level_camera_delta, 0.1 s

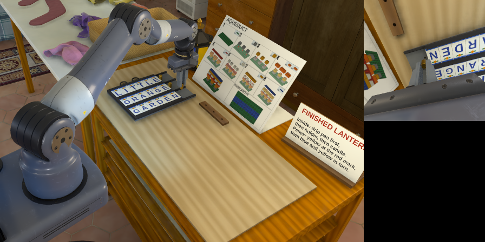R 49 797 1199, 0 100 -1, -79 -1 -61, 11. Base. Camera 878, 4 64 77, 100 -6 0

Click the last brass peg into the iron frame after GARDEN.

R497508503500500500490 B500500500
